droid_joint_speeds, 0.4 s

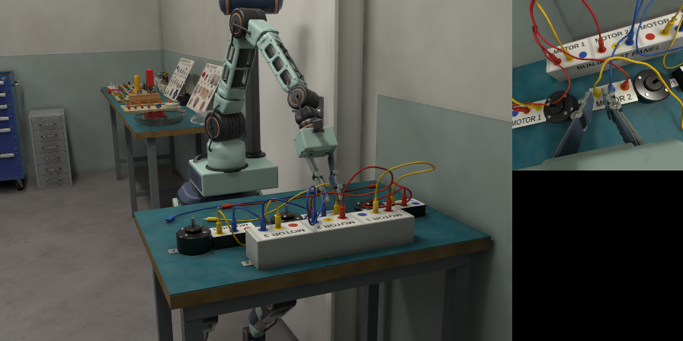R joints -22 18 -8 113 -26 14 36, 614 115 900, 61 1 -80, 3 -100 1, 22. Torso joints 219. Base. Camera 1827 -480 1333, -92 30 -26, 32 95 -2

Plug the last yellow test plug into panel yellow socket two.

[0.45, -0.13, 0.42, -0.37, 0.41, 0.93, -0.95, 0.84, 0.000, 0.000, 0.000, 0.000]
